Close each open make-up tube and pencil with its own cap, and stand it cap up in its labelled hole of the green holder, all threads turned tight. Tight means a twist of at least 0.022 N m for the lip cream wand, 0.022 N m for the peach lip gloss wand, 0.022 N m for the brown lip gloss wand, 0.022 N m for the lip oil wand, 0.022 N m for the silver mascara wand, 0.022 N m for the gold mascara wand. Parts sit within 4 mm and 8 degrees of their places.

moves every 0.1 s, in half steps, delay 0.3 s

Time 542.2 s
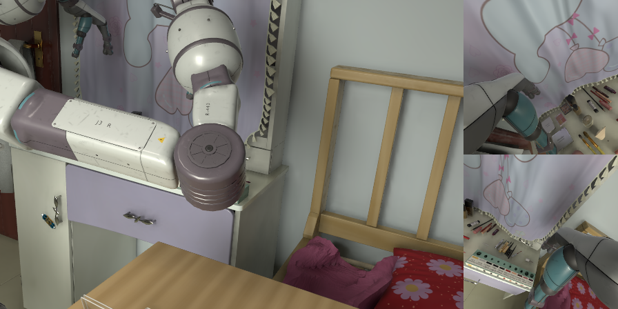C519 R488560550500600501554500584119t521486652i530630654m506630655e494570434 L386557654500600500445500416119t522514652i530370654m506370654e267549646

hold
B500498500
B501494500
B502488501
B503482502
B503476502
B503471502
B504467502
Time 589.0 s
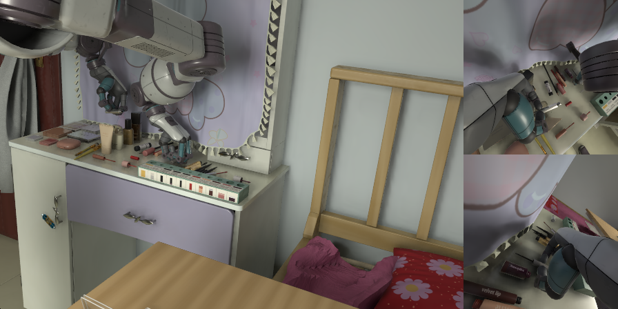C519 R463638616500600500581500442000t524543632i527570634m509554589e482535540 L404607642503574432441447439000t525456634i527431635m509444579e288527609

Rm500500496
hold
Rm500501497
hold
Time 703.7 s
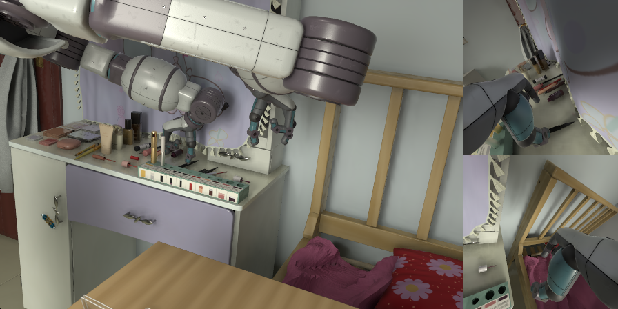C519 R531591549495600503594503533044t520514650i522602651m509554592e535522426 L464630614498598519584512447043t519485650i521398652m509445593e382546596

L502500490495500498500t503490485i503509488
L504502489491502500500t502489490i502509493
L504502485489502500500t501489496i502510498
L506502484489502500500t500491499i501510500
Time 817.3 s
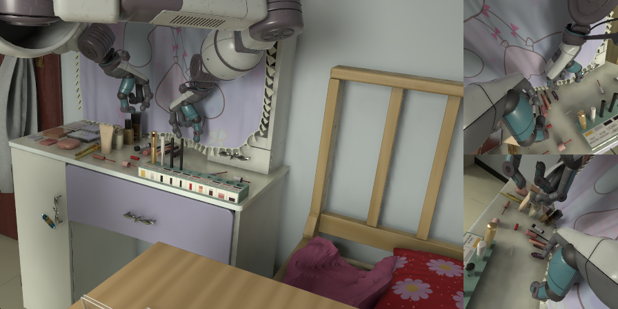C519 R472613617520598501431513572043t521514650i521602651m509554593e521507505 L432595608511599495451501413014t524466633i526417636m509446593e302521615

R500514504
hold
hold
hold
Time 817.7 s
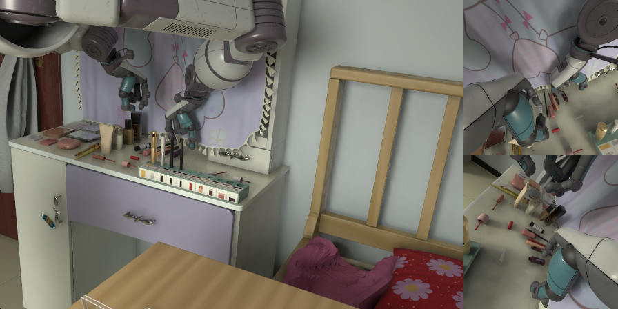C519 R468623626520598502431513572043t521514650i521602651m509554593e514515515 L429596617511599494461498408014t524466633i526417636m509446593e300521614

hold
R502502499
R502504499499500498500
R502508499
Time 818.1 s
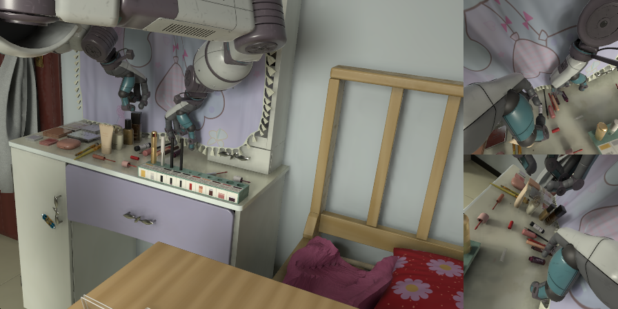C519 R468623626520598502431512572043t521514650i521602651m509554593e514515515 L429596617511599494461499408014t524466633i526417636m509446593e300521614

R500508500
R500510500
R498508501
R498510501
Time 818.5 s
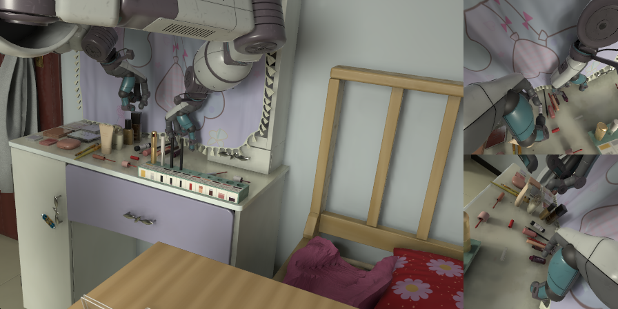C519 R468624626520598502431513572043t521514650i521602651m509554593e513515515 L429596617511599494461499408014t524466633i526417636m509446593e300521614

R500508500
R500508500
R500506500
R500506500
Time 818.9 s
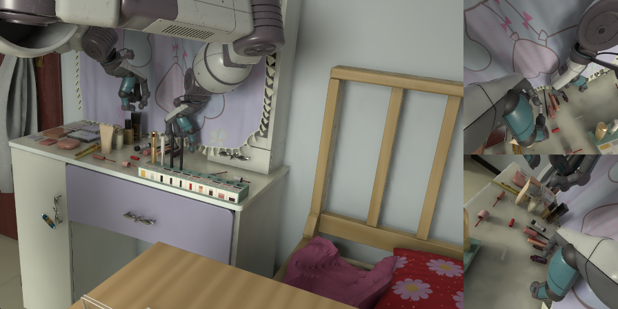C519 R468626626520598502431513572043t521514650i521602651m509554593e513516515 L429596617511599494461499408014t524466633i526417636m509446593e300521614

R500506500
R500506500
R498506501
hold
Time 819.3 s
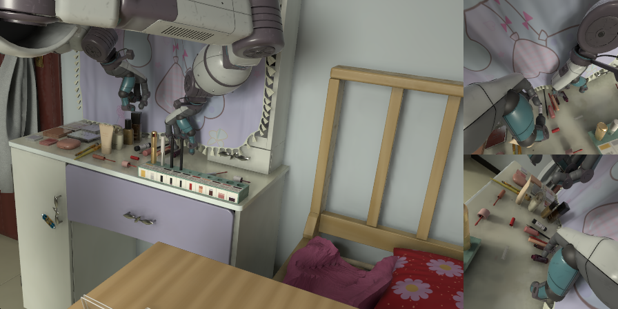C519 R468627626520598502431513572043t521514650i521602651m509554593e513517515 L429596617511599494461499408014t524466633i526417636m509446593e300521614

R500502500
hold
R500500500
hold
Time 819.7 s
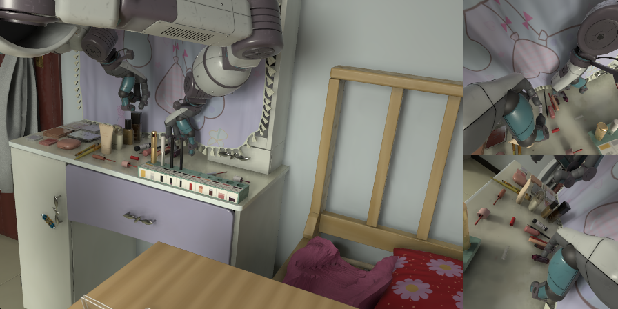C519 R468628626520598502431513572043t521514650i521602651m509554593e513518516 L429596617511599494461499408014t524466633i526417636m509446593e300521614

hold
hold
hold
hold
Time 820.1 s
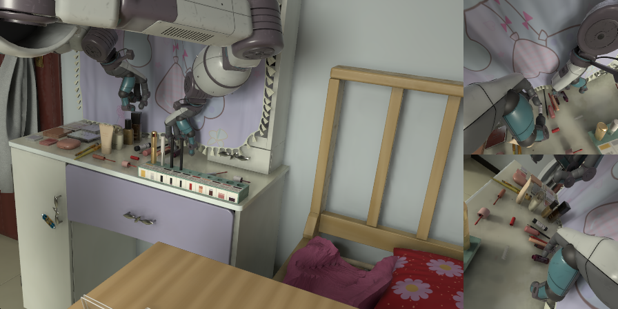C519 R468628626520598502431513572043t521514650i521602651m509554593e513518515 L429596617511599494461499408014t524466633i526417636m509446593e300521614

hold
R501500497
R505502496501500502500
R507502490
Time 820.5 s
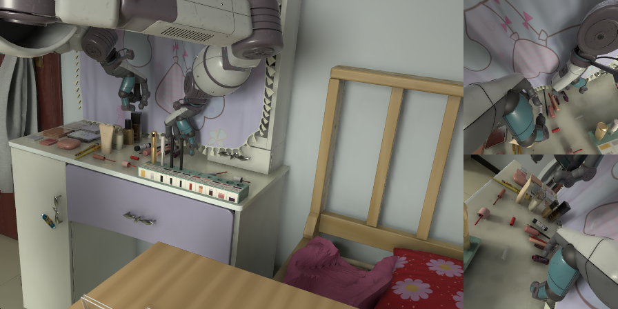C519 R468628626520598502431513572043t521514650i521602651m509554593e513518516 L429596617511599494461499408014t524466633i526417636m509446593e300521614

R511502486
R514502483
R518502481
R517502479
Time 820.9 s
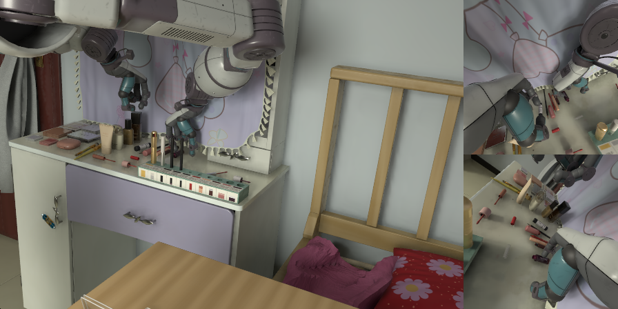C519 R468628625520598502431512572043t521514650i521602651m509554593e513519514 L429596617511599494461499408014t524466633i526417636m509446593e300521614

R516500477
R515500480
R513500485
R507500490
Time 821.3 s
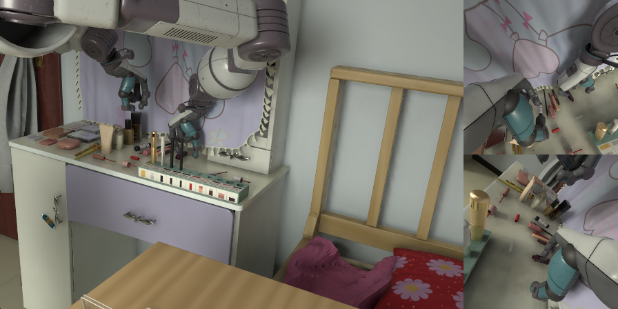C519 R472629621520598502431512572043t521514650i521602651m509554593e516519511 L429596617511599494461499408014t524466633i526417636m509446593e300521614

R504502494
hold
R502500499
R502496499
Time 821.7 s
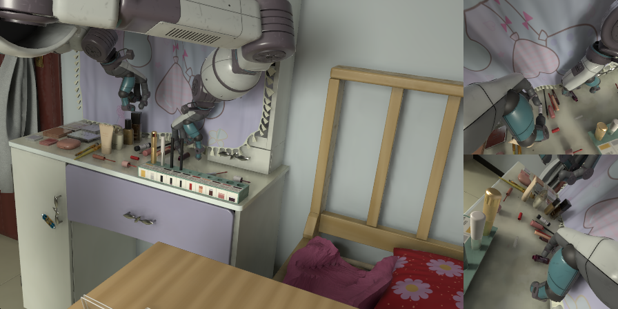C519 R474628619520598502431512572043t521514650i521602651m509554593e518518507 L429596617511599494461499408014t524466633i526417636m509446593e300521614

R502492499
R500492500
R500492500e500488504
hold
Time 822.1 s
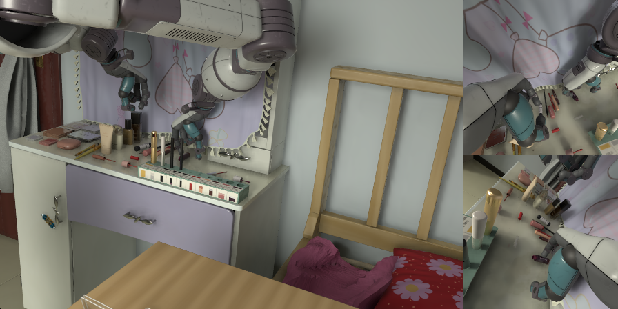C519 R474628618520598502431512572043t521514650i521602651m509554593e519518507 L429596617511599494461499408014t524466633i526417636m509446593e300521614

hold
hold
hold
hold
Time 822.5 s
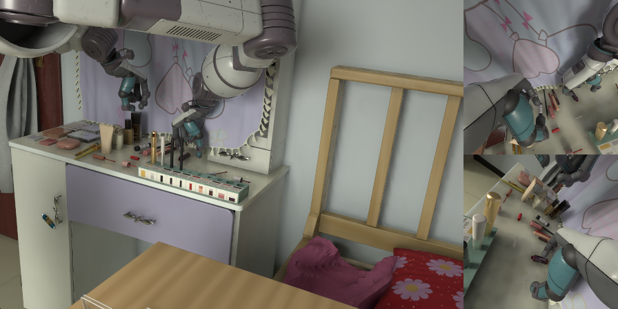C519 R474627618520598502431512572043t521514650i521602651m509554593e519516507 L429596617511599494461499408014t524466633i526417636m509446593e300521614

R499500503502498499500t501501497i501496494
R498500505504494500500t502505490i502493489
R497502512507488501500t503509485i503491485
R497502517512484501500t502511487i503491490
R494504520515480500500t501511492i502491495
R494504520518478501500t500510497i501491499
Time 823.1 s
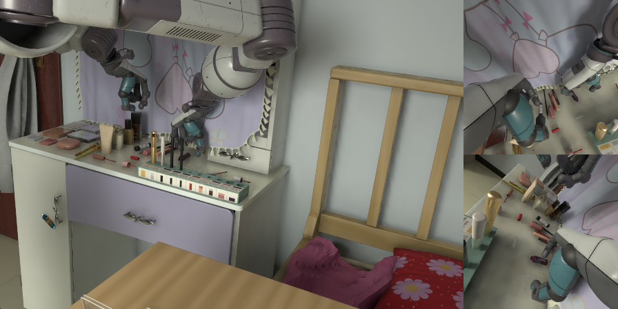C519 R474627619519598504429511570037t523518644i523596643m509554593e519517507 L429596617511599494461499408014t524466633i526417636m509446593e300521614

R492504521518478501500i501494500
R495504522517478499500i500497500
R494504520514480498500t500496499i500497499
R495504518513484499500t500496500i500499500
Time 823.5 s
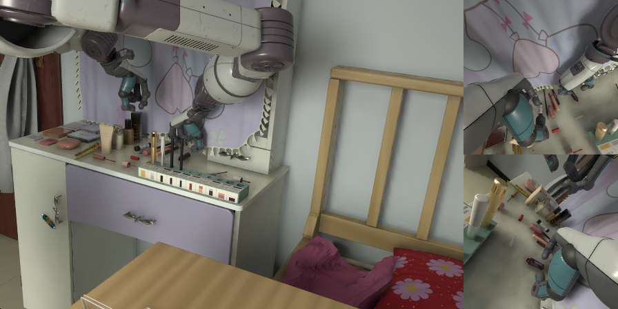C519 R473627624517597517420504560018t524531633i526585635m509554593e519523505 L429596617511599494461499408014t524466633i526417636m509446593e300521614

R496506511511490500500t500501500
R498506505506494499500t500501500i500499500
R499508503t501505499i501496498m500500497
R499504503t500501500i500501500m500500501
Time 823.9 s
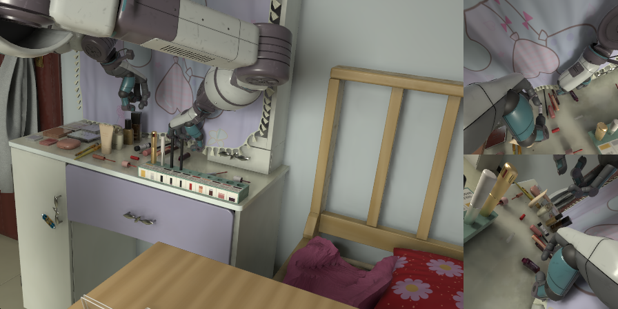C519 R471628628515595528413499549018t524529633i526582635m509554593e518531504 L429596617511599494461499408014t524466633i526417636m509446593e300521614

R500506500t500502500m500500501
hold
hold
hold
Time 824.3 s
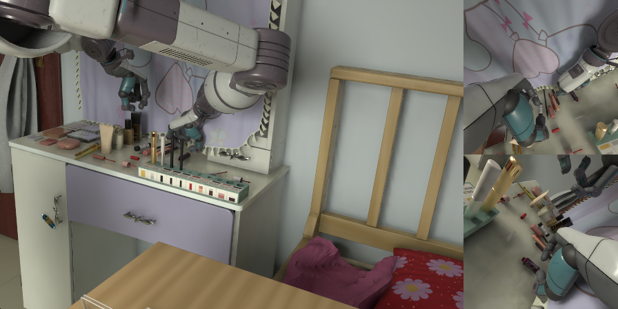C519 R471629629515594530412498548013t524533633i526581635m509554592e517533503 L429596617511599494461499408014t524466633i526417636m509446593e300521614

hold
R500504500
R499506498
R499510498e499496503
R500510500e499498503
R501510502
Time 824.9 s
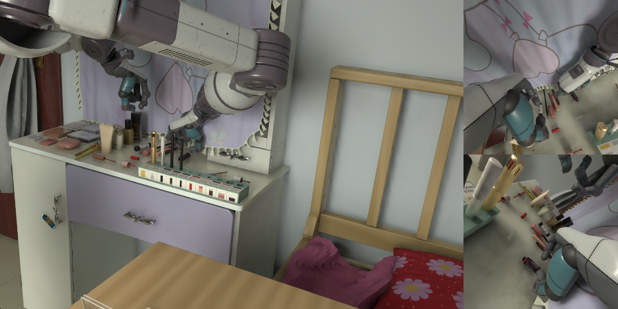C519 R471630628515594530412498548014t524534633i526583635m509554593e517534503 L429596617511599494461499408014t524466633i526417636m509446593e300521614

R500512500
R500512500
R500512500500502500500
R500512500
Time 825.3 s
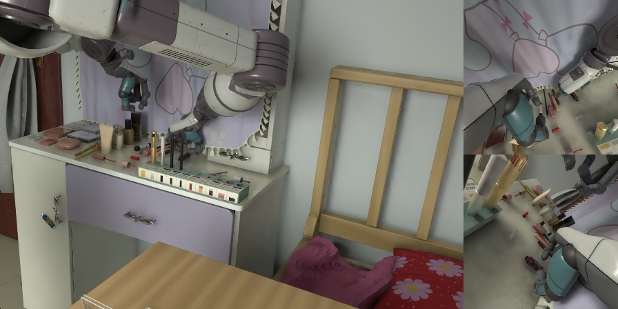C519 R471632628515594530412498548014t524534633i526583635m509554593e517534504 L429596617511599494461499408014t524466633i526417636m509446593e300521614

R501510502
R500512500
R502512499
R502508499
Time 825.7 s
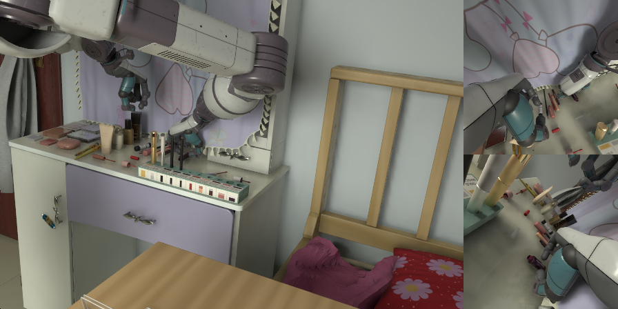C519 R471634628515594530413498549014t524534633i526583635m509554593e516536504 L429596617511599494461499408014t524466633i526417636m509446593e300521614

R500506500
R500506500
R500506500
R500500500
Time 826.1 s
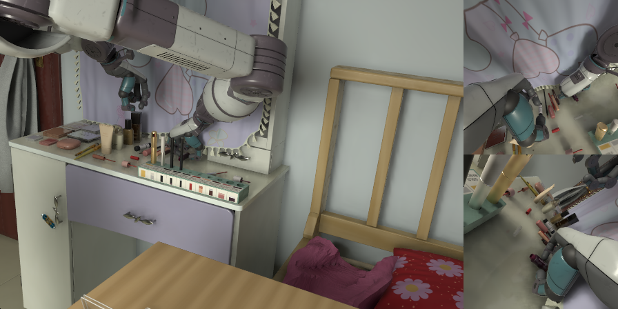C519 R471636628515594530413498549014t524534633i526583635m509554593e515537504 L429596617511599494461499408014t524466633i526417636m509446593e300521614

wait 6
Rt500503500i500496500
Rt500504500i500495500
Rt500504500
Ri501495500
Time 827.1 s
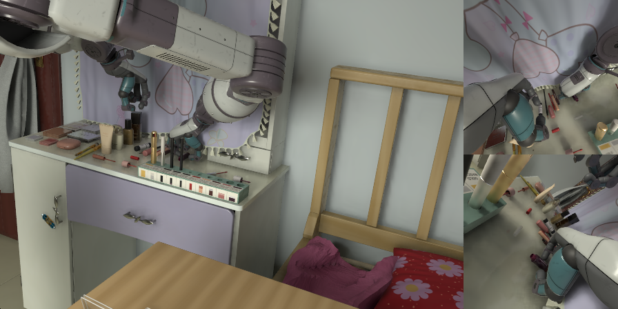C519 R471637628515594530413498549014t524534633i526583635m509554593e515538504 L429596617511599494461499408014t524466633i526417636m509446593e300521614

Rt500502500i501495500
Ri501495500
R500502500t500499499i500499499
Rt500503498i500497498m500500497
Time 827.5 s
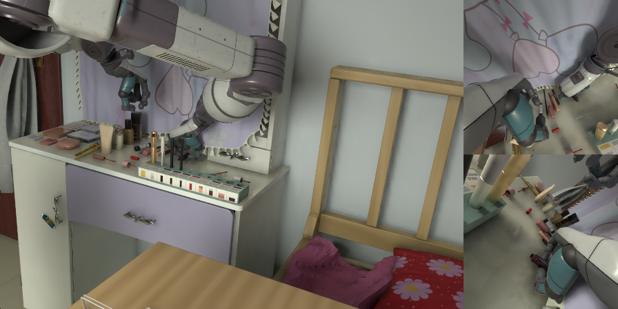C519 R471637628515594530413498549008t524538633i526578635m509554593e515538504 L429596617511599494461499408014t524466633i526417636m509446593e300521614

Rt501506497i501494497m500499496
R500502500
Rt501508498i501493498m500500496
R500504500t501507498i501494498m500500496
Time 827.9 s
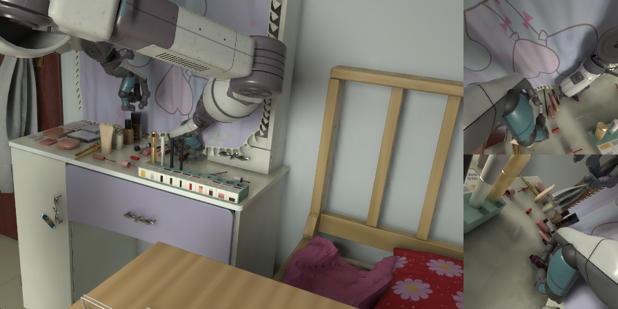C519 R471637628515594530413498549007t524537633i527575635m509554592e515538504 L429596617511599494461499408014t524466633i526417636m509446593e300521614

Rt500504499i500497499m500500496
Ri501496499m500500496
Rt501505498i501495498m500500496
Rt501507498i501494498m500500496
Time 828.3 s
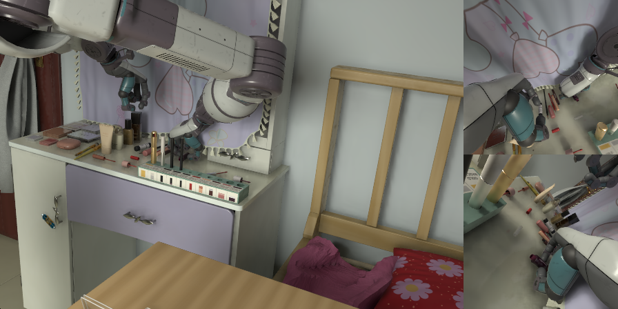C519 R471637628515594530413498549005t524539632i527574635m509554587e515538504 L429596617511599494461499408014t524466633i526417636m509446593e300521614

Rm500500497
Rt501508497i501493497m500501497
hold
R503502501m500502498
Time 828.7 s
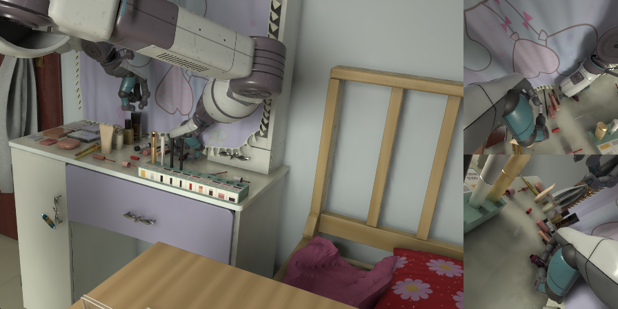C519 R471637629515594530413498549005t524539632i527574635m509554583e515538504 L429596617511599494461499408014t524466633i526417636m509446593e300521614

R502496499
R505484496501502502500
R511468486499506507500t501506498i501494498
R523458477495512513500t501503499i501497499
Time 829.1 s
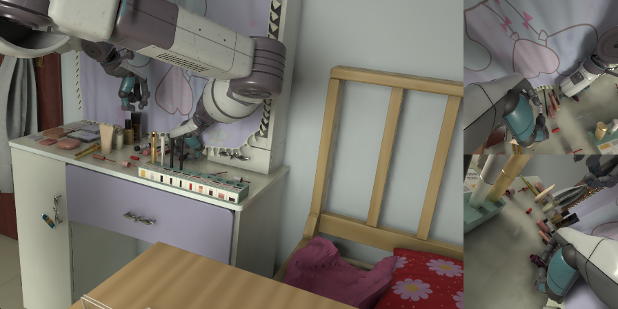C519 R471637629515594530413498549005t524539632i527574635m509555579e515538504 L429596617511599494461499408014t524466633i526417636m509446593e300521614

R532460464492516521500
R540468456490522526500i500497499m500500501e530494445
R545476449487524530500i500496498e531496441
R545478449486524528500t500505499i500495498 L504502498
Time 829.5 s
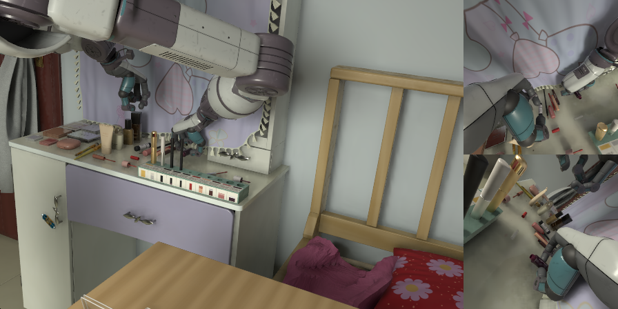C519 R474631625511596527416494554006t525539632i527575635m509556578e518536500 L429596617511599494461499408014t524466633i526417636m509446593e300521614

R545482447484526527500t500504499i501496498 L513506494
R543482450484526527500t500503500m500500499 L529510487
R545482449482526528500m500499500 L557520477
R547482448481526526500t501503499e519488450 L581530466e592526510
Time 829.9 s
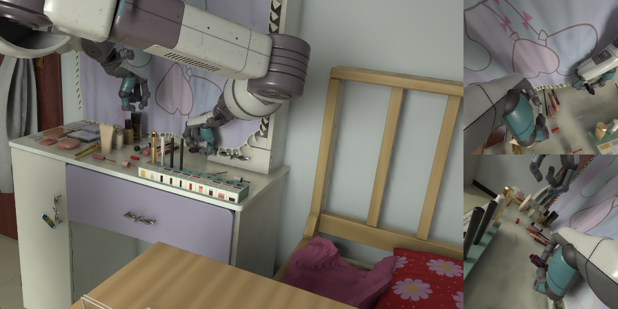C519 R481626616498598519426485566006t525539632i527575635m509556579e524534488 L430596617511599494461499408014t524466633i526417636m509446593e300521614

R547482448480526524500i500497499m500500501e519480454 L600536460e611528508
R547482448480524524500e517478455 L606534457e619530502
R545482447477524523500e514482459 L609538454e620536495
R543480450475524522500e513480461 L607536455e617536487
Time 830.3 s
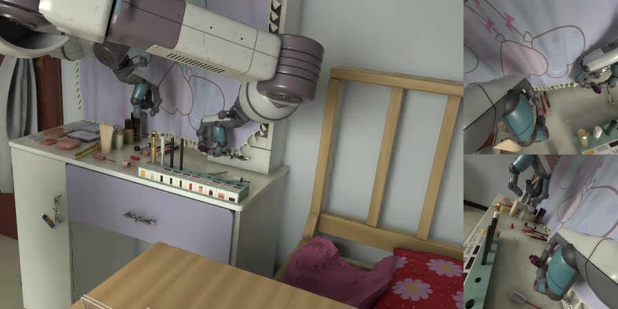C519 R490622604481598508445482582006t524538633i527575635m509555579e529534477 L442601612511599494461498408014t524466633i526417636m509446593e311525616

R543480450475524522500e512478464 L607536455e616534481
R545484449474524520500 L608536457e614532476
R547482448473524518500 L609538456e613532469
R545482447471522519500 L609538454e611532464
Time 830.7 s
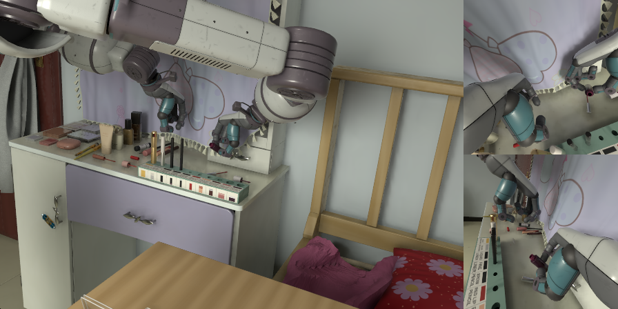C519 R499618593466594497462489592006t525538633i527575635m509556580e532529468 L464608603511599494461498408014t524466633i526417636m509446593e335532615

R545482447471522517500 L607536455e608530458
R543482450470522516500 L605536456e606528453
R543480450470520516500 L604540458e604528447
R543484448468520516500 L598546459e595530443
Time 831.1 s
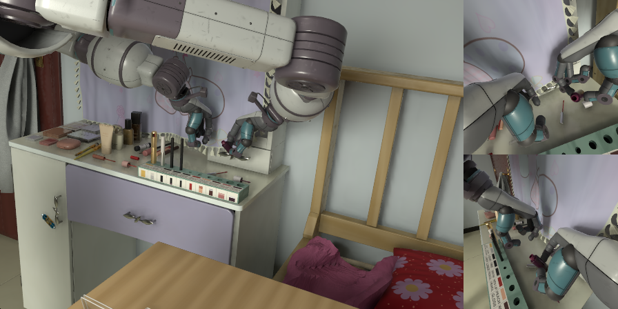C519 R507614582452587487479503598006t525538633i527575635m509556580e534524461 L486616594510599493461498408014t524466633i526417636m509446593e358538609

R545486447467518515500 L579550467e575530447
R545482449466518513500i501496498 L557546477e553526457
R543484450464516514500t500505498m500500499 L528538490
R543482450464516512500t500503499 L510522498
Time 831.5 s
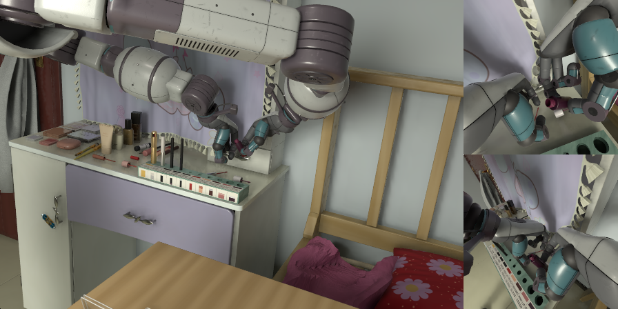C519 R514611573442579478491520598006t525538633i527575635m509556580e536519456 L504623587510599493461498408014t524466633i526417636m509446593e379544599

R543482450464514512500t500504498 L501510502
R543484448463514510500t501505498i501495498
R543484448463512510500t501506498i501494498
R543484450463512510500t501506498i501493497e501482513
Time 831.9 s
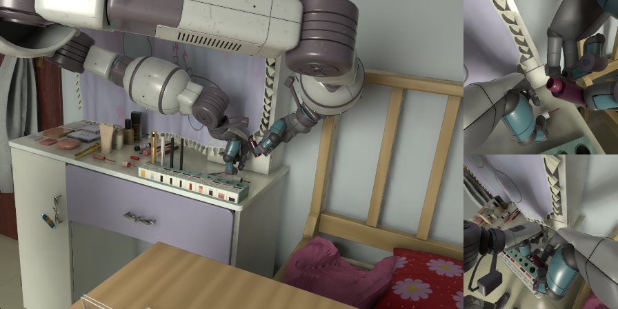C519 R524606561431565468501545589006t525538633i527575635m509556579e537515454 L512631584511599494461499408014t524466633i526417636m509446593e387548593

R538486453465510509500t501507498
R533486461468506507500t501508497i501493496
R525490472476502504500t501509497i501492496
R516494482486502502500
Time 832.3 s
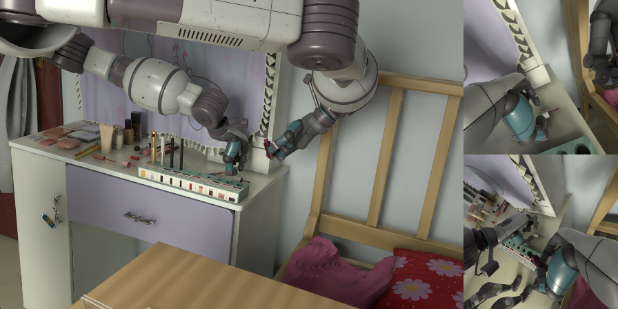C519 R531603551424552461504564577006t525539633i527574635m509556579e537513454 L512631584511599494461499408014t524466633i526417636m509446593e387548592

R507498490494500501500
Rt501506499i501494498
Rt501503499i501496499
hold
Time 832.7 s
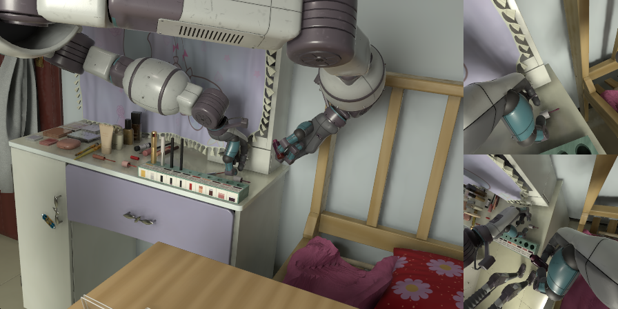C519 R537600544420542456505576564005t525539633i527574635m509556579e537512457 L512631584511599494461499408014t524466633i526417636m509446593e387548593

hold
Rt500504499m500500501 L500502500
L498504501
L497508499
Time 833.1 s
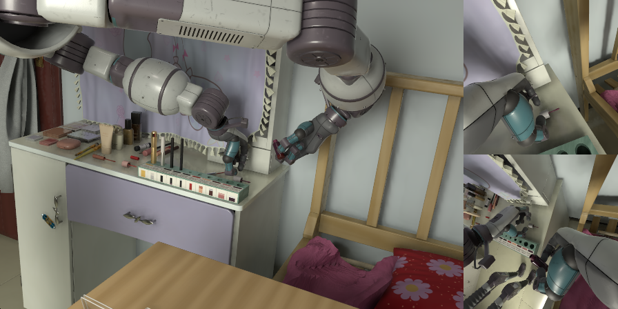C519 R537600544421542456504577564006t525539633i527575636m509556579e537512457 L512631584511599494461499408014t524466633i526417636m509446593e387548593

L498510501
L500512500
L502510499
L502510499
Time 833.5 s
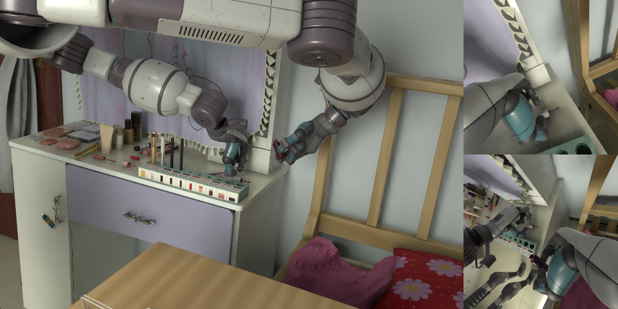C519 R537600544421542456504577564006t524538633i527575636m509556580e537512457 L512632584511599494461499408014t524466633i526417636m509446593e387549593

L502510499
L500512500
L500512500
L498512501
